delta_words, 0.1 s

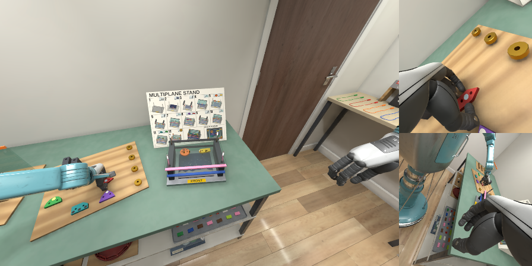R 390 325 203, 0 100 0, -100 0 4, 26, tips 16 26 125, 24 67 126, 6 68 126. L -410 551 330, 0 100 0, 50 0 -87, 16, tips 17 -25 107, 17 -68 108, 6 -44 74. Base. Head 4 39. Camera 556, 0 63 77, 100 0 0

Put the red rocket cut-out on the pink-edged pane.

R right 0 close 1t500500500i500500500m500500500 L down 5 away 1 tipaway 0 open 1t500500500i499500500m500500500 B500500500 E500500
